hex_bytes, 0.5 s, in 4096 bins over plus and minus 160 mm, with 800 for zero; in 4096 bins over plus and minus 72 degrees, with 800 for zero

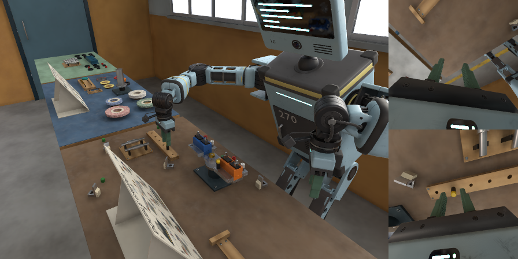R -152 637 1097, 0 100 1, -51 -1 86, 33. L 297 472 555, -1 100 -1, 33 1 94, 44. Base. Camera 701, -2 47 88, 100 3 0

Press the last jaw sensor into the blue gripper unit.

7FF80490E800800800B3B8008008008008008009A4800800800
